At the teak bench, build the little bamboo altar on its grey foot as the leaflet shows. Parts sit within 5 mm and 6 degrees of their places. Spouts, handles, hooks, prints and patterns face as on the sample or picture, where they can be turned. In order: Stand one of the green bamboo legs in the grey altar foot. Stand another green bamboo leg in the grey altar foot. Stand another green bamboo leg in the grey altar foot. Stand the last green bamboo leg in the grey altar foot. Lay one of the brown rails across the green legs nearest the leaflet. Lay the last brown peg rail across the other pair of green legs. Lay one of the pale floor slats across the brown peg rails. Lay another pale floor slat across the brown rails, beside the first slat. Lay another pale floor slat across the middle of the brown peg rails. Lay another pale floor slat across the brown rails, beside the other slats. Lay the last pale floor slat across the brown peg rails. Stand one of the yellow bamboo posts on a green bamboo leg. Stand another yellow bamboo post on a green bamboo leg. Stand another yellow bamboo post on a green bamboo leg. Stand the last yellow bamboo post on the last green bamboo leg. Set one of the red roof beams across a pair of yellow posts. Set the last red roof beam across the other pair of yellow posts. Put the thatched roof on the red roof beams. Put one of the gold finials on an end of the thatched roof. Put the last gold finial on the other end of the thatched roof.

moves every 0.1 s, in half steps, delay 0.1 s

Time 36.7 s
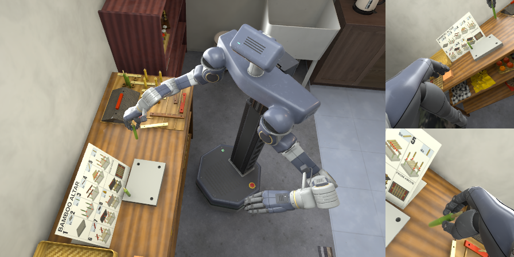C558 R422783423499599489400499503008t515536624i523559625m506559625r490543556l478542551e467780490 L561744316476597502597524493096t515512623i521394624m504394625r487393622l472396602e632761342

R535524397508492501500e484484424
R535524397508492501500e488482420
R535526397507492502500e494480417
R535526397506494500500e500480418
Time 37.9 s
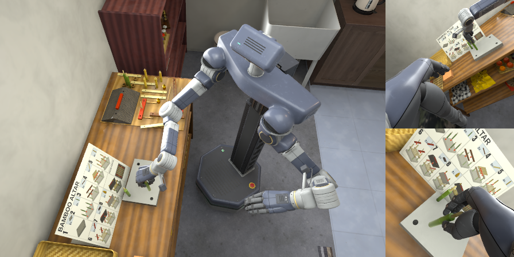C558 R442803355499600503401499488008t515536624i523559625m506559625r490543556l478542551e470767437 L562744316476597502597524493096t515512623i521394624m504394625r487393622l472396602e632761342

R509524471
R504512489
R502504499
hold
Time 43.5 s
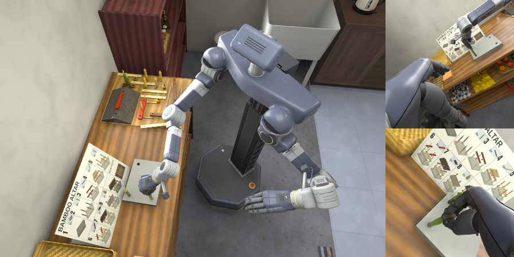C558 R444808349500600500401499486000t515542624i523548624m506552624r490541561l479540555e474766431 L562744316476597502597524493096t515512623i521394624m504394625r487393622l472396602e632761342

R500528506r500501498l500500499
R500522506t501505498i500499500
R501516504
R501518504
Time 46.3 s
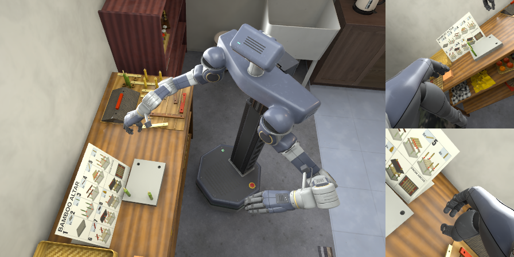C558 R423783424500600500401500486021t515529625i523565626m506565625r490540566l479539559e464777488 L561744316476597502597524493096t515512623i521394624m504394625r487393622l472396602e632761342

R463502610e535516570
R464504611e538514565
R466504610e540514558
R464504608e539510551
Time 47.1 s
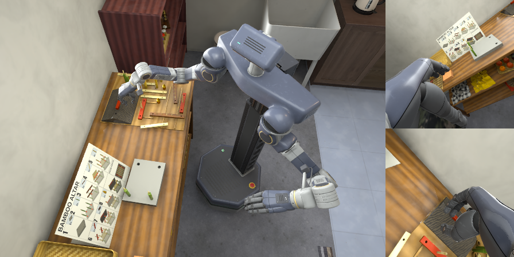C558 R408785471500600500401500486021t515529625i523565626m506565625r490540566l478539559e481782514 L561744316476597502597524493096t515512623i521394624m504394625r487393622l472396602e632761342

R466508607e523494533
R464510608e521488533
R466510610e515486529
R467510608
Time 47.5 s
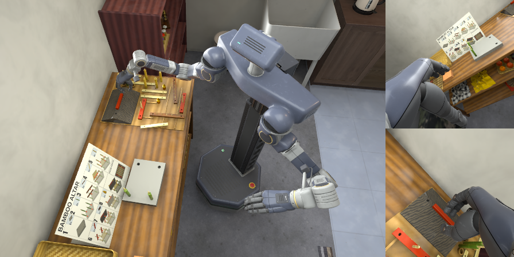C558 R401787495500600500401500486021t515529625i523565626m506565625r490540566l478539559e486781520 L561744316476597502597524493096t515512623i521394624m504394625r487393622l472396602e632761342

R466510607
R464512608
R466514607
R466514607e490468522
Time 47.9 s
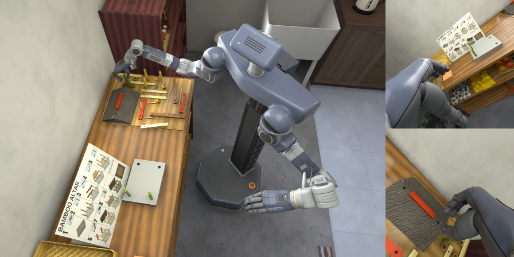C558 R394790519500600500401500486021t515529625i523565626m506565625r490540566l478539559e487777525 L561744316476597502597524493096t515512623i521394624m504394625r487393622l472396602e632761342

R466516607e486462520
R468520603e481462514
R473524585
R480526565
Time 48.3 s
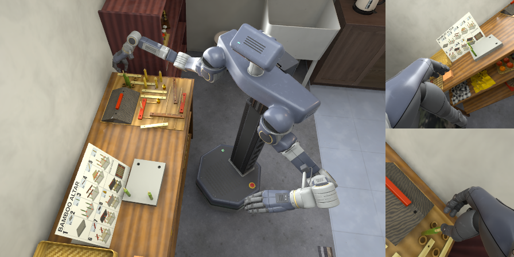C558 R388795541500600500401500486021t515529625i523565626m506565625r490540566l478539559e484769529 L561744317476597502597524493096t515512623i521394624m504394625r487393622l472396602e632761342

R489520539
R496512517
hold
R503500500
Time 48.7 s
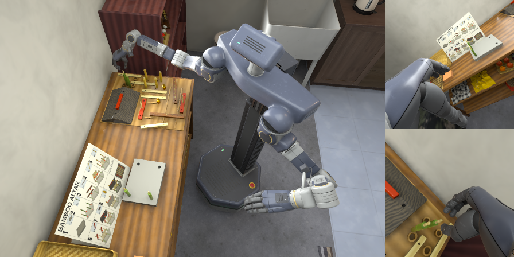C558 R385799549500600500401500486021t515529625i523565626m506565625r490540566l478539559e481766529 L561744316476597502597524493096t515512623i521394624m504394625r487393622l472396602e632761342

hold
hold
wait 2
R503500497
hold
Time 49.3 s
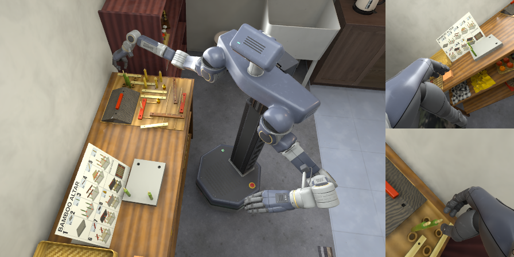C558 R386799549500600500401500486021t515529625i523565626m506565625r490540566l478539559e481766529 L561744317476597502597524493096t515512623i521394624m504394625r487393622l472396602e632761342

hold
hold
R503504500
R502512499
R502526499
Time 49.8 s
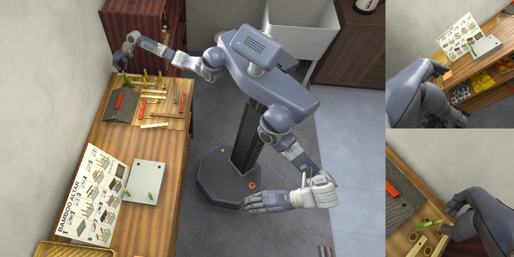C558 R386800548500600500401500486021t515529625i523565626m506565625r490540566l478539559e481767529 L561744316476597502597524493096t515512623i521394624m504394625r487393622l472396602e632761342

R503538500
R501548502
R501550502
R503542500
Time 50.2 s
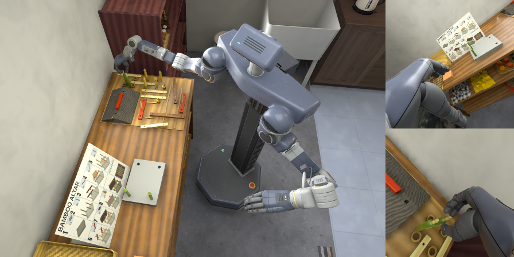C558 R385809548500600500401500486021t515529625i523565626m506565625r490540566l478539559e482769528 L561744316476597502597524493096t515512623i521394624m504394625r487393622l472396602e632761342

R503532500
R503520500
R503512500t500506500i500495500m500497501
Rm500496501
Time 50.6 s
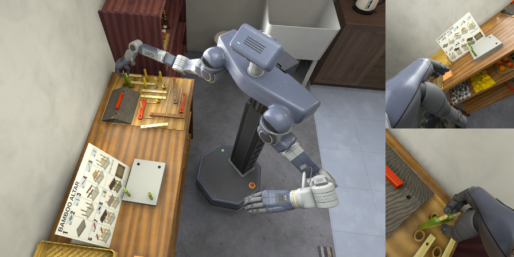C558 R386815548500600500401500486021t515529625i523565626m506565625r490540566l478539559e482772526 L561744316476597502597524493096t515512623i521394624m504394625r487393622l472396602e632761342

R500502500i500494500m500495500
Rt500503499i500498499m500499499
Rt501507498i500497499m500497499r500500499l500500499
Rt501509498i500497499m500497499r500500497l501500497
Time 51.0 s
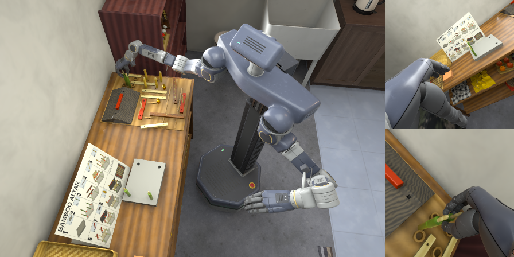C558 R385816548500600500401500486011t515534625i524560625m506561625r490540566l478539559e482772526 L561744316476597502597524493096t515512623i521394624m504394625r487393622l472396602e632761342

Rt501507498
Rr500500497
Rt500504499i499497499r500500497l500500498
R503496500t500503499l500500498
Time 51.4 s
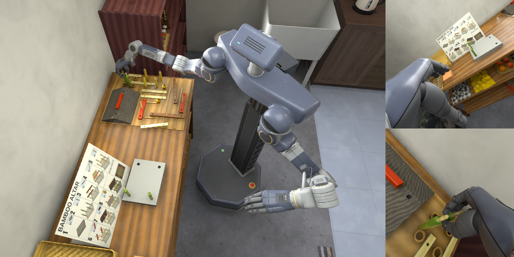C558 R385816548500600500401500486009t515537624i524560625m506561625r490540563l479539557e482772526 L561744316476597502597524493096t515512623i521394624m504394625r487393622l472396602e632761342

R503488500r500501498l500501498
R503474500t500503499i499498500m500498499
R501442502e500480516
R501412502r499501500
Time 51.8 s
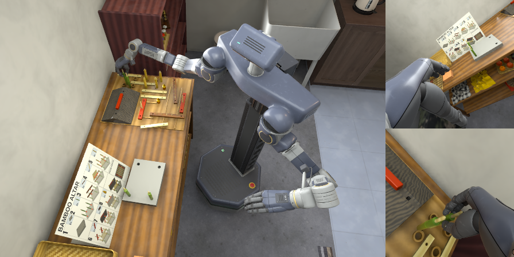C558 R386812548500600500401500486009t515536624i524559626m506561625r491541560l479540554e482772526 L561744317476597502597524493096t515512623i521394624m504394625r487393622l472396602e632761342

R503392500i500498499
R504386499
R505386490
R507392475
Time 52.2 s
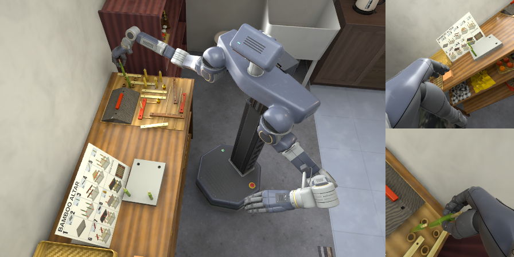C558 R386789548500600500401500486009t515535624i524559625m506561625r490541560l479540554e481764530 L561744317476597502597524493096t515512623i521394624m504394625r487393622l472396602e632761342

R516408449e498476510
R523424426e502492506
R529446408e503508497
R531460399t500505499e499516490
